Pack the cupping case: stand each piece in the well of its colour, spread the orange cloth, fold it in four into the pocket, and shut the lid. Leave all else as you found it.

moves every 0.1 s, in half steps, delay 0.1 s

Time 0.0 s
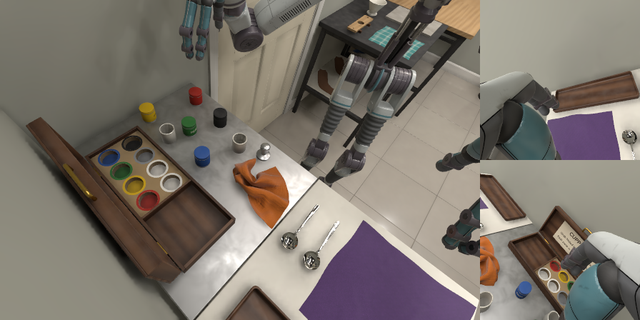C556 R490585391500600500469500405119t521486652i530630654m506630655e517624473 L592585289499600500533500595119t522514652i530370654m506370654e713563309

hold
B501502497
B505507488
B511514476
B517521463
B521526453
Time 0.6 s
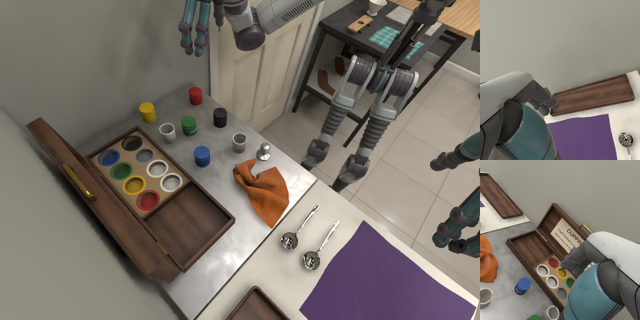C556 R490585397500600499463499407119t521486652i530630654m506630655e522624476 L586584289500600500538501592119t522514652i530370654m506370654e708563301

B525530445
B528533441
B529535438
B529535437
B528533440
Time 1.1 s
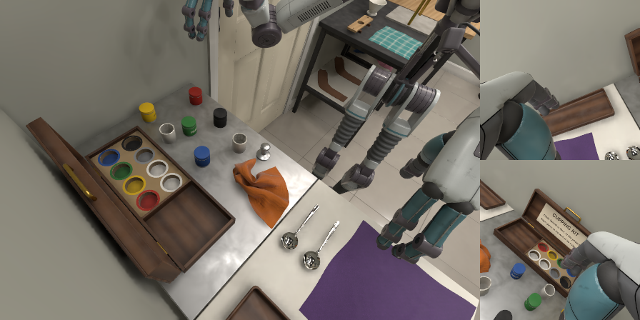C556 R493585412500600500445499417119t521486652i530630654m506630655e541624484 L565585287500600500556500583119t522514652i530370654m506370654e687563274

B525530446
B521525454
B516520464
B511514475
B505507488
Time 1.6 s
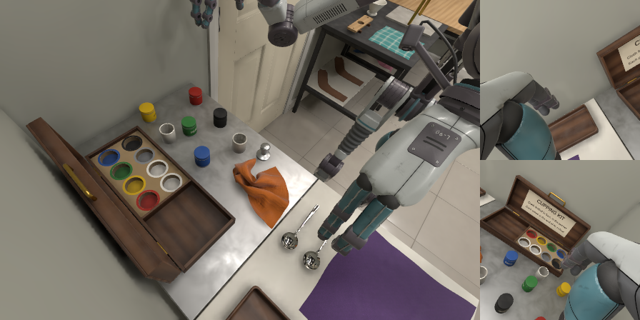C556 R497585423500600500433500426119t521486652i530630654m506630655e556624487 L550585288500600500568500573119t522514652i530370654m506370654e668563258

hold
hold
hold
hold
hold
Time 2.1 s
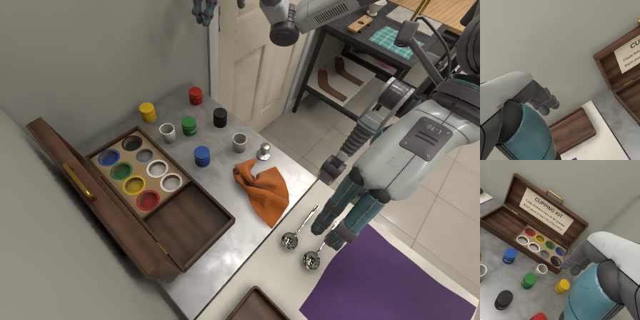C556 R497585424500600500432500426119t521486652i530630654m506630655e556624488 L549584289499600500569500573119t522514652i530370654m506370654e667563257

R500518488t500501500i500499500m500499500e514500520
R501540481t500504501i500496501m500496500e529498543
R502568471t500507501i500493501m500492500e543492572
R500584463t500510501i500491501m500490500e548484581
R501596458t500511500i500490500m500489500e549500555
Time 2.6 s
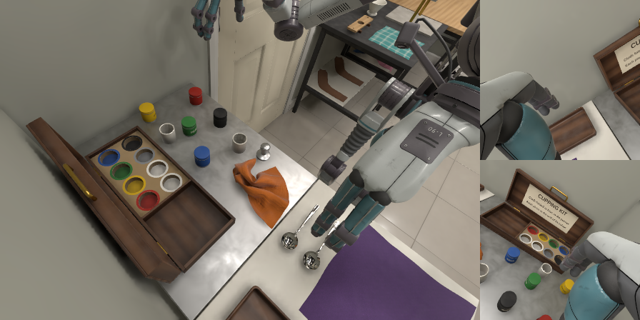C556 R498597419500600501432501426109t522493653i530622655m506623654e563622500 L549585289500600500569500573119t522514652i530370654m506370654e667564257

R502594455t500511500i500489500m500489500
R503598452t500511500i500490500m500489500
R501598453t500511500i500490500m500489500
R500596456500502500500t500511500i500489500m500489500
R501596458t500511500i500489500m500489500
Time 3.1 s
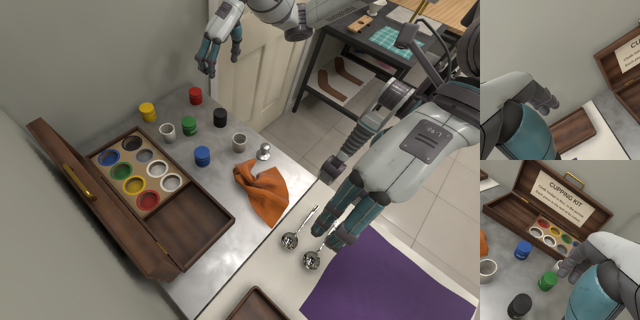C556 R498621407501600500432501427075t522510653i530606655m506606654e573629500 L549585288499600500569500573119t522514652i530370654m506370654e667563257

R502598460t500504500i500499500m500499500
R502596462499500503500t501515499i500492499m500495499e541536479
R501586469t500499500i500498500m500498500
R500572479t500499500i500499500m500499500
R500558488t499496500i500501500m500499500
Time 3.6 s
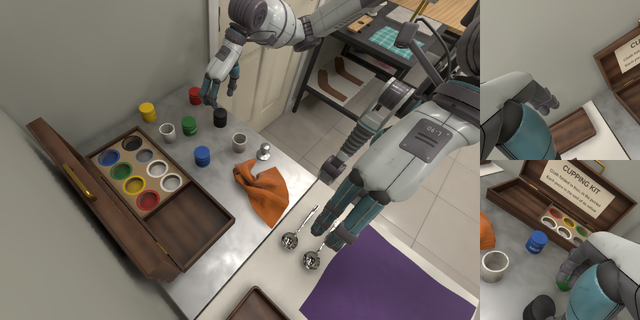C556 R498643399500600501432500427060t522518653i530598655m506599654e582636496 L549585288500600500569500573119t522514652i530370654m506370654e667563257

R502548495m500499500
R500528500
hold
R500500500
hold
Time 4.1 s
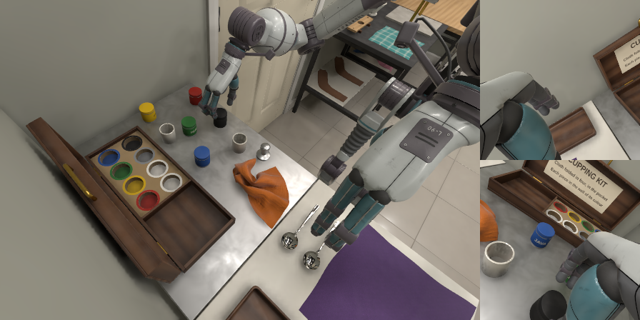C556 R498649398500600500432500427060t521518653i530598654m506598654e585638496 L549585289499600500569500573119t522514652i530370654m506370654e667563257

hold
R499516498t500503500i500497500m500497500
R499532498t500505500i500495500m500495500
R499542498
R499536498t500504500i500495500m500495500
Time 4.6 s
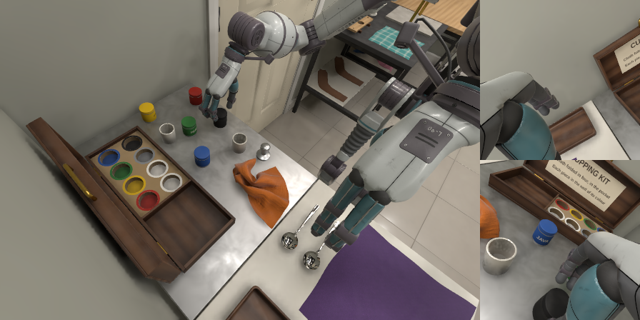C556 R498654398500600500432500427052t521522653i530594654m506594654e587639496 L549585289500600500569500573119t522514652i530370654m506370654e667563257

R499524498t500503500i500495500m500495500
Rt500503500
Rt500503500i500496500m500496500
Rt500504500i500495500m500495500
Rt500499500m500501500
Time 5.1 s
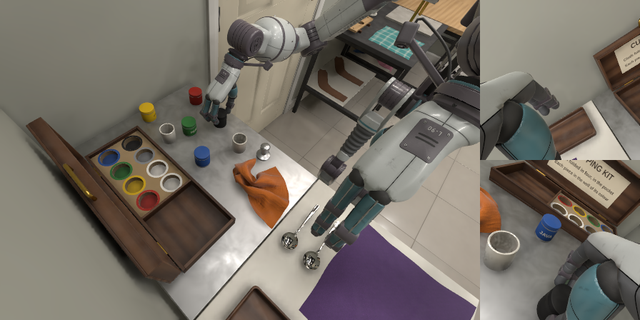C556 R498657397500600500432500427043t522525653i530588655m506589655e588640496 L549585289499600500569500573119t522514652i530370654m506370654e667563257

Rt500501500i501500500m499500500
Rt500506499i500498499m500499499
Rt501513498i500495499m500496499
Rt501515498i499492499m501495499
R500496500i500492499
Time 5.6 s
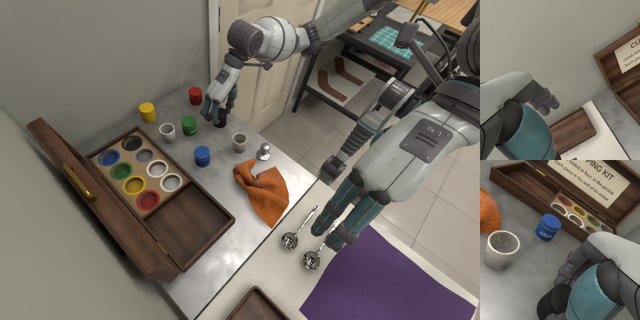C556 R498657397500600500432500427041t522527653i530587655m506589654e588640496 L549585289500600500569500573119t522514652i530370654m506370654e667563257

R502478499t501513498i500491498m500494499
R499454498
R490426494e457486490
R475412489t501514497
R448428477499500498500
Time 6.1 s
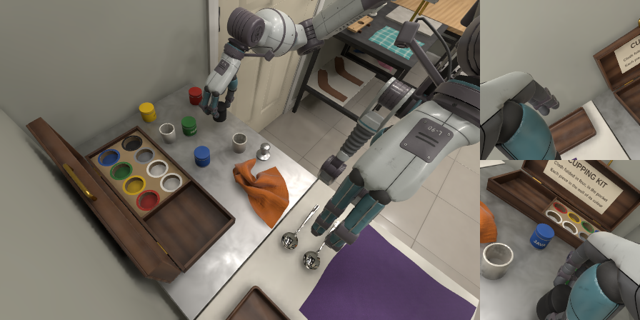C556 R496644396499600500432500427040t522527653i530586654m506588655e581637494 L549585289499600500569500573119t522514652i530370654m506370654e667563257

R420458465
R405486457
R401496455
R401500455e435482438
R402500457e439482433
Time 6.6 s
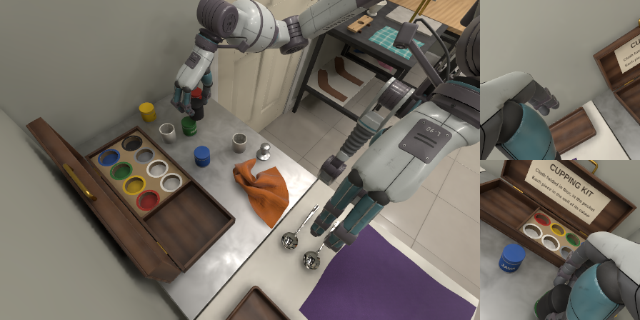C556 R474639386501600500432501427040t522527653i530586654m505588655e560631482 L549585289500600500569500573119t522514652i530370654m506370654e667563257

R404500456
R401502455
R401502455
R401502455
R401502455
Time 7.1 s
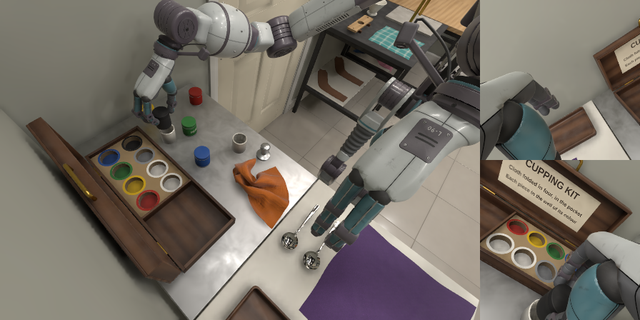C556 R449639375501600500432501427040t522527653i530586654m505588655e545623464 L549585289500600500569500573119t522514652i530370654m506370654e667563257

R404504456
R418518461
R436534468
R461546481
R479544491
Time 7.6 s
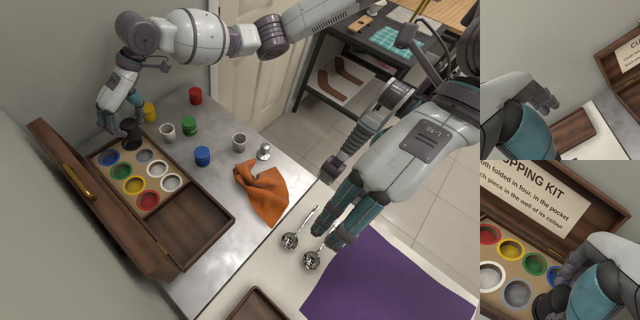C556 R430644366501600500432501427040t522527653i530586654m505588655e536616449 L549585288500600500569500573119t522514652i530370654m506370654e667563257

R495530498
hold
R502500499
hold
hold
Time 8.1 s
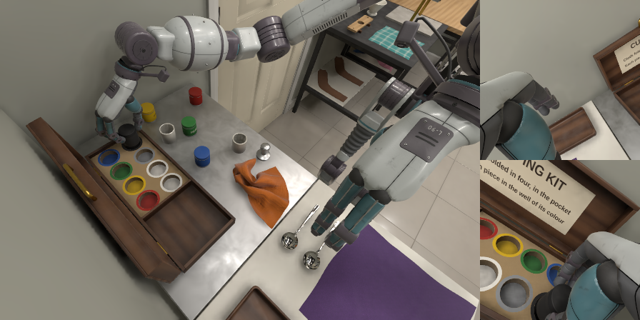C556 R430648366500600500432500427040t522527653i530586654m505588655e537617448 L549585289499600500569500573119t522514652i530370654m506370654e667563257

hold
hold
R498504501
R497508499
R497512499
R499512498
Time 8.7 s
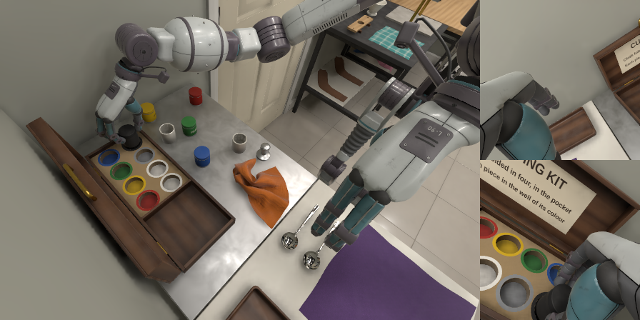C556 R429649365500600500432500427040t522527653i530586654m505588655e537617448 L549585289499600500569500573119t522514652i530370654m506370654e667563257

R500512500
R501512502
R501512502
R501512502
R500512500
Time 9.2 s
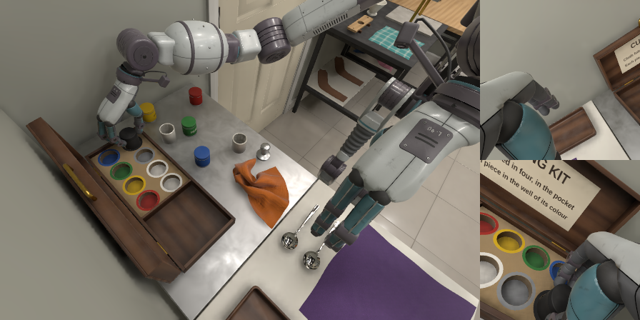C556 R429653365500600500432500427040t522527653i530586654m505588655e538618448 L549585289499600500569500573119t522514652i530370654m506370654e667563257

R500512500
R500512500
hold
hold
Rt501512498i499493499
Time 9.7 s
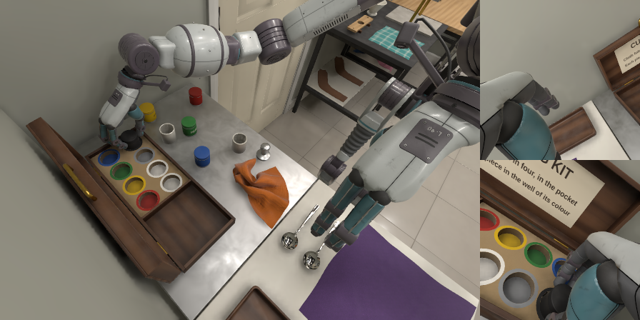C556 R429655365500600500432500427040t522527653i530586654m505588655e538619448 L549585289499600500569500573119t522514652i530370654m506370654e667563257

R501502502t500505499i500497499m500498499
Rt500499500i501500500m500501500
R502500503i500501500
Rt500499500m500501500
R502496503500502500500t500499500i500501500m500501500
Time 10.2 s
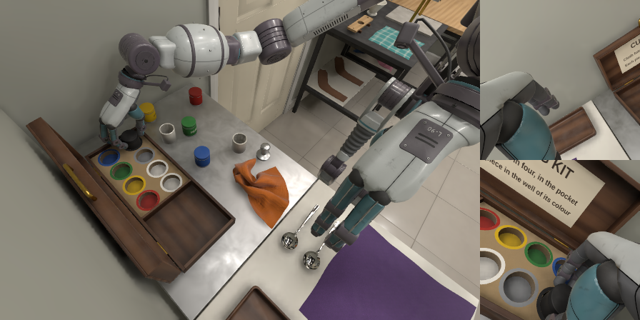C556 R429655366500600500432500427043t522525653i531588655m505590655e538619448 L549585288500600500569500573119t522514652i530370654m506370654e667563257

R501482502500512500500t500497500i500502500m500502500
R503464501500522500500t500494500i500507500m500506500
R505454502500530500500t500493500i499510500m500508500
R511456503500534500500i499507500
R520466507500536500500m500503500
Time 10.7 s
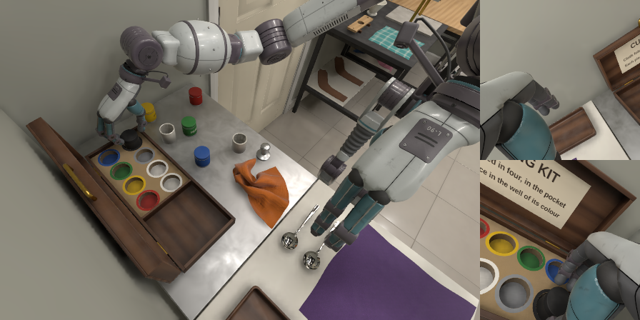C556 R430648367500600500421500439057t522519653i530596655m505597655e539620449 L549585289499600500569500573119t522514652i530370654m506370654e667563257

R529476511501536502500e523526501
R538488515503536501500
R546494516502536499500
R550500520502536499500
R550500520500536500500
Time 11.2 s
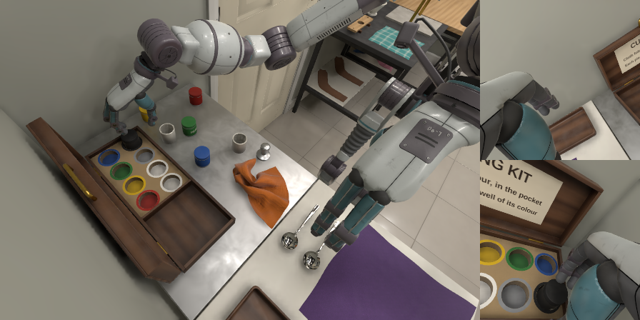C556 R439643370500600499406500467060t522518653i529598655m505599655e547628450 L549585289500600500569500573119t522514652i530370654m506370654e667563257

R553502521502536499500
R550502520502534499500
R548506516502534499500
R541512516502532499500
R532524512502522499500
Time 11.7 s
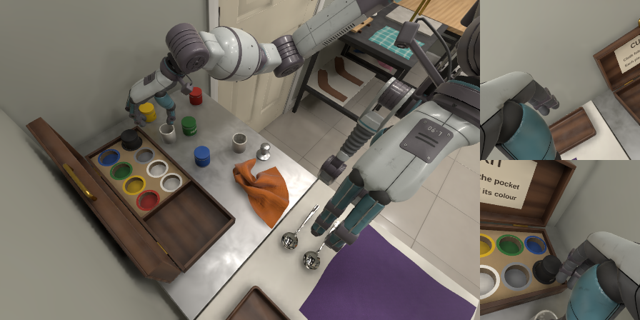C556 R451644375499600499400499498060t522518653i529598655m505599655e556635450 L549585289499600500569500573119t522514652i530370654m506370654e667563257

R520532507503510498500
R508524502
hold
R500502500
R500502500
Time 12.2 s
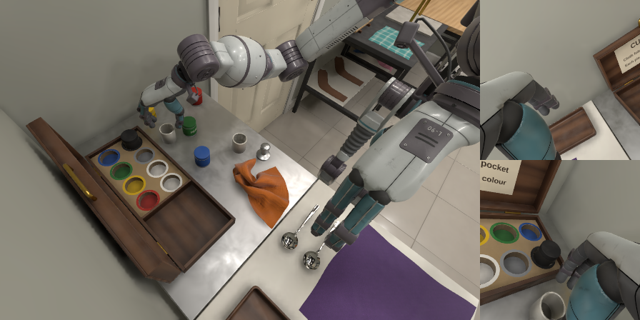C556 R455648377500600500400500505060t522518653i529598655m505599655e558637450 L549585289499600500569500573119t522514652i530370654m506370654e667563257

hold
hold
R502516499t500503500i500498500m501498500
R501532497t500506500i500495500m501494500
R501542497
R501534497498500501500t500505500i500495500m500494500
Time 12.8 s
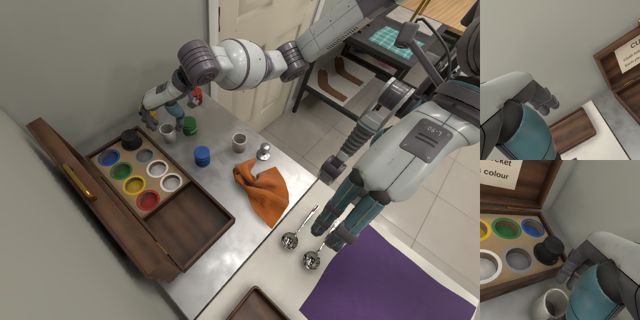C556 R455654376500600500400500505052t522522653i529594655m506594655e560639450 L549585289500600500569500573119t522514652i530370654m506370654e667563257

R501522497t500504500i500494500m500494500
Rm500494500
Rt500503500i500494500m500494500
Rt499499500i500494500m500499500
Ri500494500
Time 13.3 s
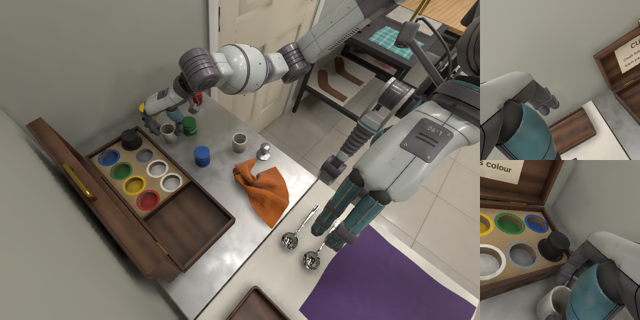C556 R455656376500600499400500505042t522525653i529587655m506588655e561639451 L549585289499600500569500573119t522514652i530370654m506370654e667563257

Rt500503499i500498499m500498499
Rt501510499i500497499m500496499
R500496500500498500500t502516497i500494498m500494498
R500480500500490500500t501516497i500492498
R500460500500480500500i500491498m500494498
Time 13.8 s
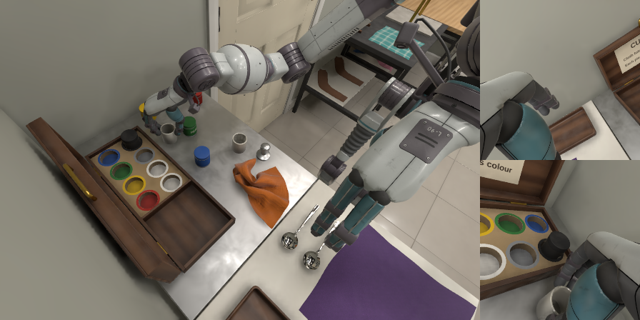C556 R455655376500600500400500502040t522526653i530585654m506587655e561639451 L549585288500600500569500573119t522514652i530370654m506370654e667563257

R500446496500470500500t501514498
R499446487500466500500
R498454476500464500500
R497466463500464500500
R496478452499464498500
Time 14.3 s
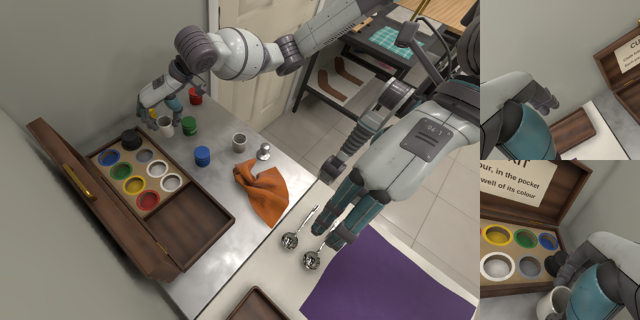C556 R455644372499600500403499474039t522526653i530585654m506587654e554634455 L549585289499600500569500573119t522514652i530370654m506370654e667563257

R495490443499464498500
R494494437497462499500
R495498434498462501500
R496498431498464501500
R496500431497464499500
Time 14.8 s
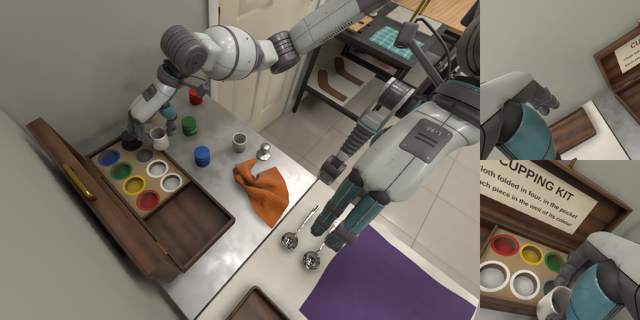C556 R454642356499600501417500444039t522526653i530585654m506587654e548629449 L549585289500600500569500573119t522514652i530370654m506370654e667563257

R496504436497464499500
R494510441498466501500
R497522458500478500500
R500530475499490498500
R501524490
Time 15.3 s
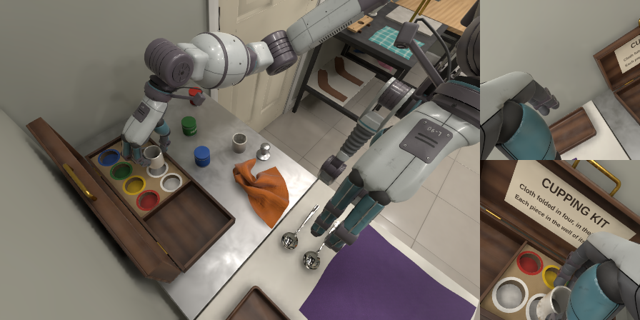C556 R453646343500600500432500427039t522526653i530585654m506587654e544625442 L549585288500600500569500573119t522514652i530370654m506370654e667563257

R501510497498500501500
hold
hold
hold
R499502498
R501506497
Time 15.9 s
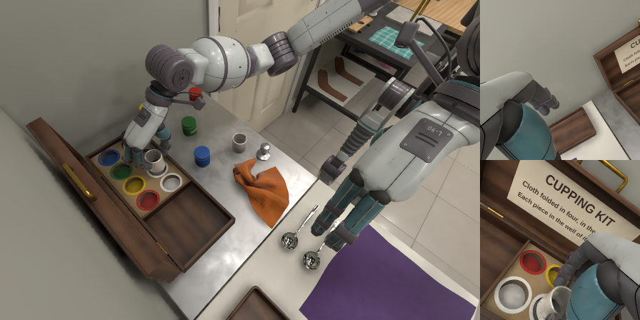C556 R453647343500600500432500427039t522526653i530585654m506587654e545626442 L549585289499600500569500573119t522514652i530370654m506370654e667563257

R501510497
R502512499
R500510500
R500512500
R498512501
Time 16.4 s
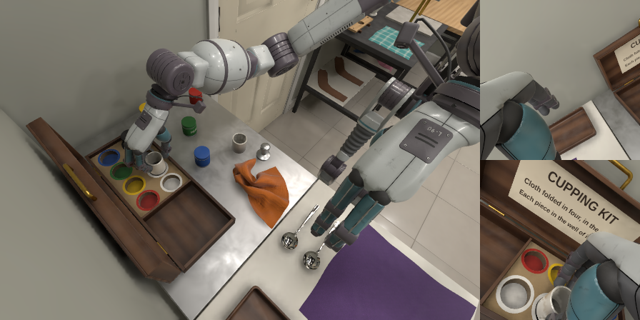C556 R453650342500600500432500427039t522526653i530585654m506587654e545627442 L549585289499600500569500573119t522514652i530370654m506370654e667563257

R500512500
R500510500
R500512500
R500512500
R500512500
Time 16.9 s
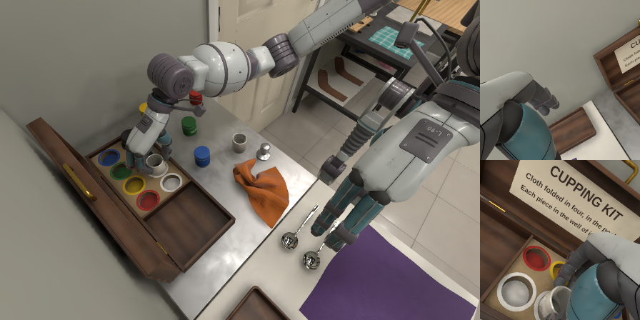C556 R453653342500600500432500427039t522526653i530585654m506587654e546628442 L549585289499600500569500573119t522514652i530370654m506370654e667563257

hold
hold
R500500500
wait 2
R501500502t500507499i500496499m500497499
Rt500499500i500499500m500499500
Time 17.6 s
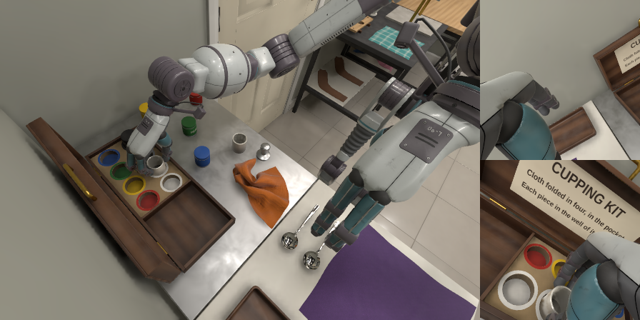C556 R453654342500600500432500427040t522526653i530585654m506587654e546628442 L549585289499600500569500573119t522514652i530370654m506370654e667563257

R501500502i500501500m500501500
R501500502
R502500503t500500499i500501500m500502500
R504496502t500499500i500501500
R504476502t500495500i500505500m500505500
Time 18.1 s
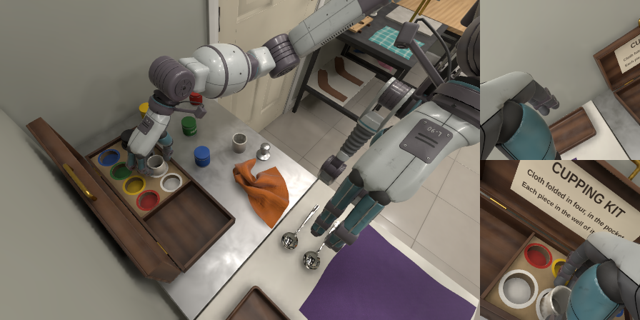C556 R454654343500600500432500427044t522524653i530587655m506589655e547628442 L549585289500600500569500573119t522514652i530370654m506370654e667563257

R506456503t500493501i500512500m500510500
R531444515t500494500
R563454526t500497500i500506500m500505500
R589474539
R598488543
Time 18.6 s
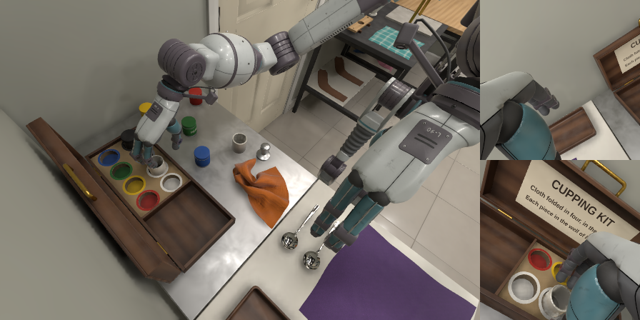C556 R464644348499600499432499427060t522518653i530598655m506599655e549630450 L549585288500600500569500573119t522514652i530370654m506370654e667563257

R604498545
R603500543
R603502543
R603502543
R604502545
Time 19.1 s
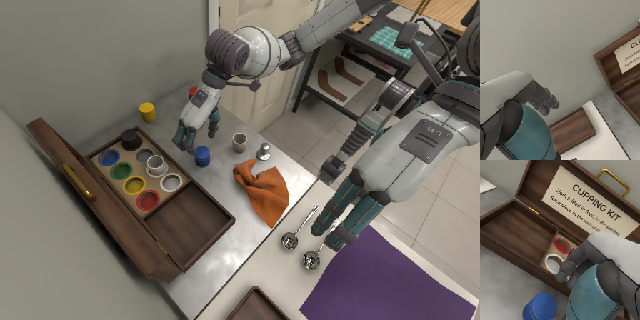C556 R490643359499600499432499427060t522518653i530598655m506598655e562637468 L549585288499600500569500573119t522514652i530370654m506370654e668563257

R604500545
R601502544
R594508541
R570522530
R539534517
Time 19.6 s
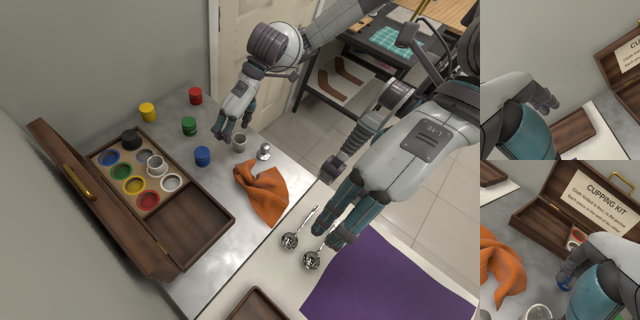C556 R513645370499600499432499427060t522518653i530598655m506598655e576641482 L549585289499600500569500573119t522514652i530370654m506370654e667563257

R515528506
hold
R499502498502498499500
hold
hold
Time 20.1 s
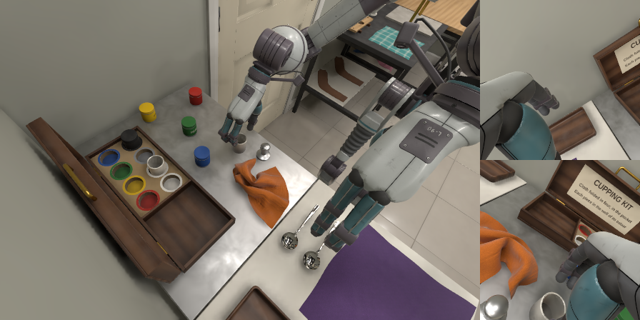C556 R515648370500600500432500426060t522518653i530598655m506598655e578641483 L549585288499600500569500573119t522514652i530370654m506370654e667563257

R501516502t500505500i500496500m500496500
R503532501t500507500i500495500m500495500
R503542501i500495500m500495500
R500536500500502500500t500504500i500495500m500495500
R500522500t500504500i500495500m500495500
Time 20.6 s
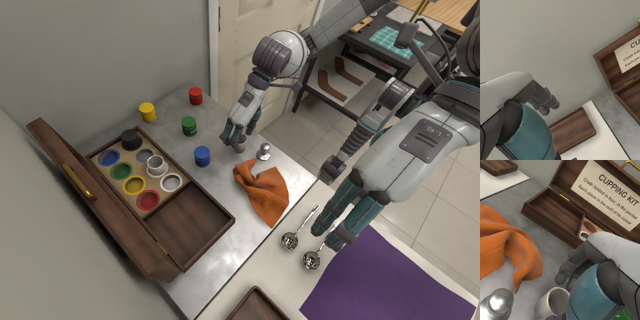C556 R515655371500600500432500427048t522524653i530593655m506593655e582642485 L549585289499600500569500573119t522514652i530370654m506370654e667563257

R502510499500500500500i500494500m500494500
Rt500504500i500495500m500495500
Rt500499500i500494500m500500499
Rt500503499i500498499m500499499
Rt500509498i500496499m500497499
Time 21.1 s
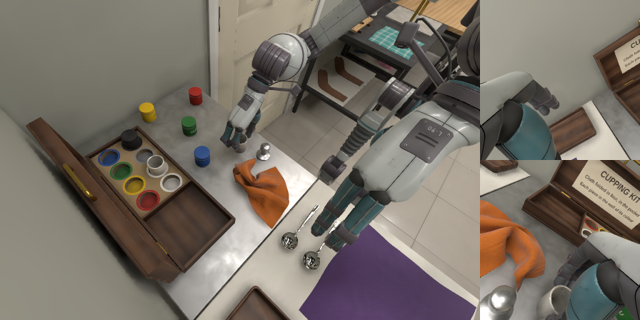C556 R516656370500600500432500427043t522525653i530586655m506589654e582643485 L549585289499600500569500573119t522514652i530370654m506370654e667563257

Rt501516497i500493498m500495499
R500496500
R500478500i500491498m500495499
R497454499
R491426492i499491498
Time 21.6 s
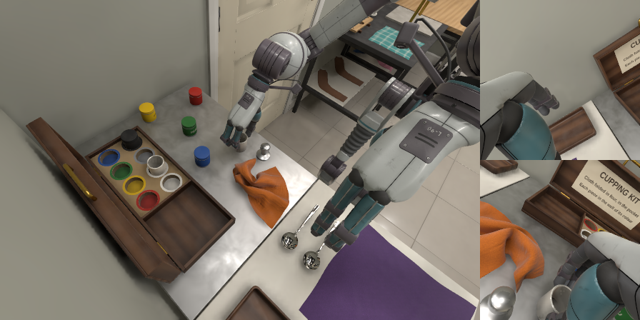C556 R516652370500600500432500427040t522528653i530587654m505588654e580642484 L549585289499600500569500573119t522514652i530370654m506370654e667563257

R479414484m501494498
R455428466
R432458449e435486429
R417484439e440490422
R415496435
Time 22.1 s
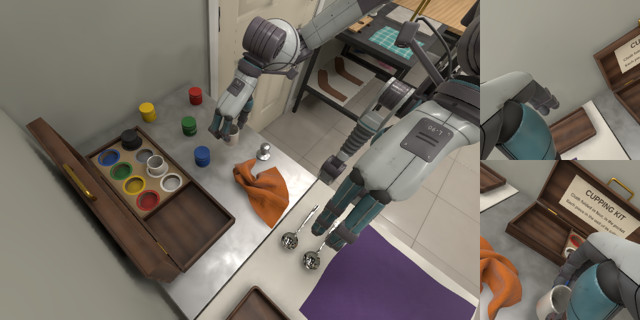C556 R501638359501600501432501427040t522527653i530586654m506588654e565638470 L549585288500600500569500573119t522514652i530370654m506370654e667563257

R415502435
R415498435
R415498435
R415502435
R414504434
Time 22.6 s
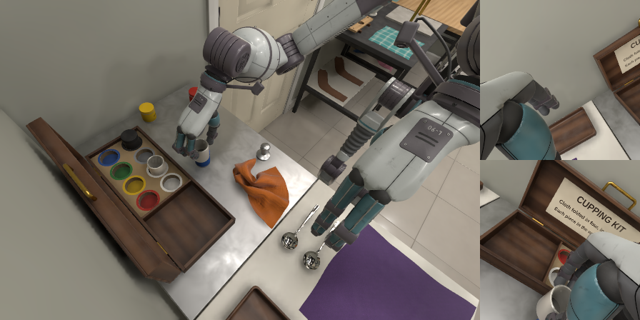C556 R482638345501600501432501427040t522527653i530586654m506588654e552633451 L549585289500600500569500573119t522514652i530370654m506370654e667563257

R416506437
R427518445
R441534457
R466544476
R485544490
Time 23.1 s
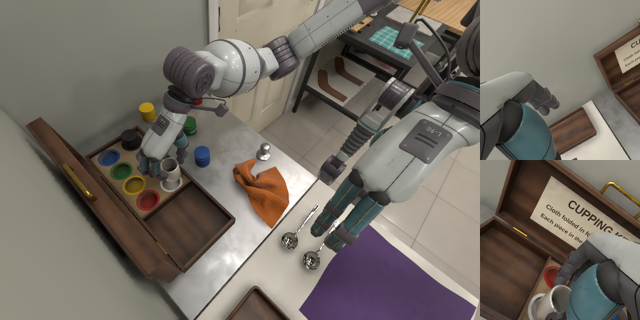C556 R465644332501600501432501427040t522527653i530586654m506588654e546627437 L549585288500600500569500573119t522514652i530370654m506370654e667563257

R496530498
hold
hold
hold
hold
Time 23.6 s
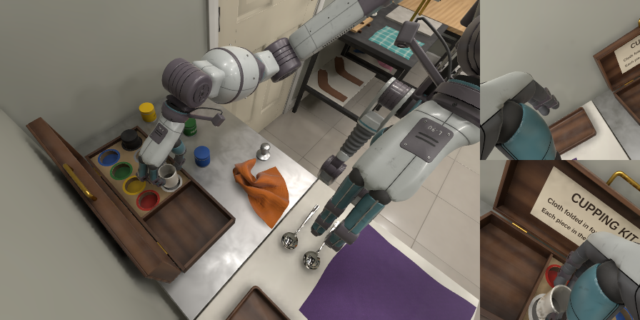C556 R465647331500600500432500427040t522527653i530586654m506588654e547629437 L549585289499600500569500573119t522514652i530370654m506370654e667563257

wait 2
R502504499
R503510498
R503514498
R502512499
R500510500
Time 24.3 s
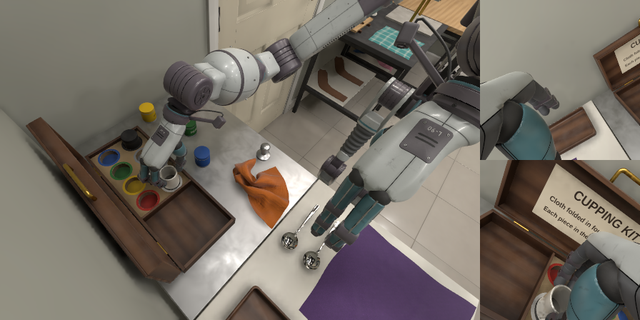C556 R465649331500600501432500427040t522527653i530586654m506588654e548629438 L549585289500600500569500573119t522514652i530370654m506370654e667563257

R500510500
R500512500
R500512500
R500512500
R500512500
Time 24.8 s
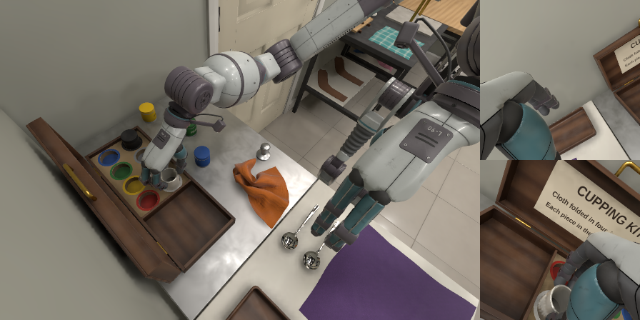C556 R465652331500600500432500427040t522527653i530586654m506588654e549630438 L549585289499600500569500573119t522514652i530370654m506370654e667563257

R500510500
R500506500
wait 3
Rt500513498i500492499
Rt500506499i500496499m500497499
R501500502t501500500i500501500m500500501
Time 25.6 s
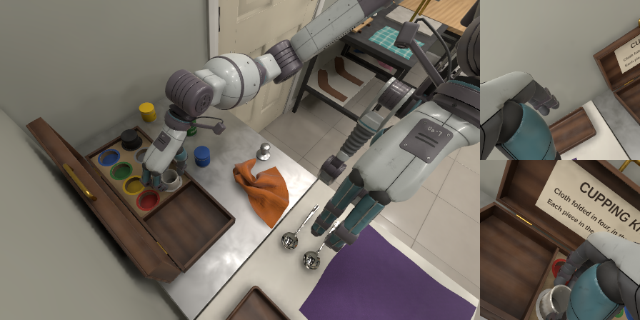C556 R465654331500600500432500427040t522527653i530586655m506588654e549630438 L549585289499600500569500573119t522514652i530370654m506370654e667563257

Rt500499500m500501500
R502500503i500501500m500501500
Rt500499500i500501500m500501499
R504496502t500499500i500502500m500502500
R503480501t500494500i500506500m500506500
